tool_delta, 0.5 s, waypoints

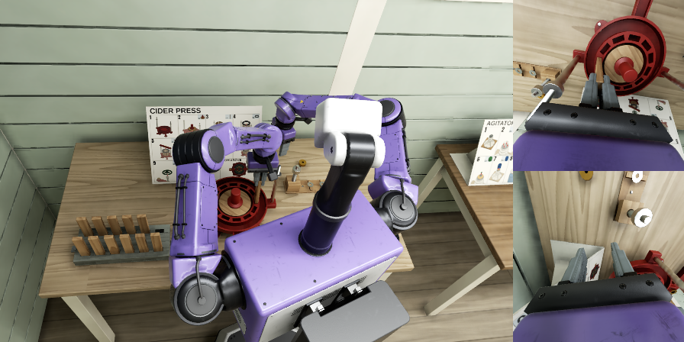R 184 1034 953, 0 100 0, 43 0 -90, 45. L 103 997 762, 0 100 -1, -99 0 -12, 11. Base. Camera 1198, 7 78 63, 100 -9 0

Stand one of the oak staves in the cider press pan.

R500500500 L500500526500500500489 B500500500
